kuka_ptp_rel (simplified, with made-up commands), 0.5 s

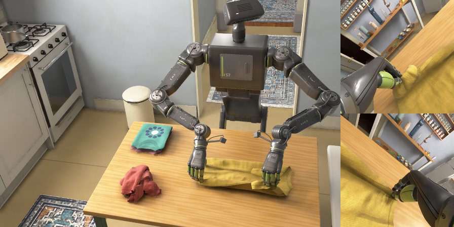R joints 63 29 -88 91 17 -64 80, 576 -90 37, 18 0 -98, 98 0 18, 0, tips 16 40 125, 22 53 126, 3 48 126, -13 47 121, -28 49 109. L joints 61 47 -74 93 42 -50 43, 595 210 92, 13 -2 -99, -97 22 -13, 0, tips 14 -40 125, 22 -52 126, 4 -51 126, -13 -47 121, -28 -49 109. Torso joints 447. Base. Camera 1891 276 1352, -78 -28 -56, -28 95 -9

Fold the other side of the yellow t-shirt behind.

R: PTP_REL {A1 -3.04, A2 1.55, A3 -0.68, A4 4.76, A5 -10.84, A6 -2.14, A7 5.61}
L: PTP_REL {A1 -8.18, A2 4.79, A3 3.53, A4 16.52, A5 -19.08, A6 -10.46, A7 21.90}
